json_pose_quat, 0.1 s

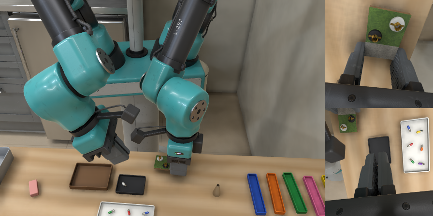R 613 -74 114, 9 51 -85, 99 -16 0, 4. L 574 66 22, 0 0 -100, -96 28 0, 39. Camera 1043 -42 596, -76 10 -64, 13 99 1
{"right": {"position": [0.613, -0.074, 0.114], "rotation": [0.174, -0.733, -0.624, -0.207], "gripper": 0.004}, "left": {"position": [0.574, 0.066, 0.022], "rotation": [0.000, 0.598, -0.802, 0.001], "gripper": 0.039}}

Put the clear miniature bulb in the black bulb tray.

{"right": {"position": [0.615, -0.073, 0.112], "rotation": [0.165, -0.738, -0.624, -0.197], "gripper": 0.000}, "left": {"position": [0.575, 0.067, 0.018], "rotation": [0.000, 0.597, -0.802, 0.001], "gripper": 0.020}}
